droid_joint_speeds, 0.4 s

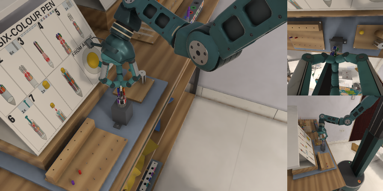R joints 26 26 67 46 -98 98, 489 -94 153, -10 15 -98, -45 -89 -9, 1, tips 0 -9 136, 8 5 137, -7 4 137. Torso joints 834. Base. Camera 146 419 760, 32 -61 -73, -89 -46 0

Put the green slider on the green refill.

[0.00, 0.00, -0.05, 0.00, 0.03, -0.03, 1.00, 0.000, 0.000, 0.000, 0.000, 0.000, 0.000, 0.000, 0.000, 0.000, 0.000, 0.000, 0.000, 0.000]
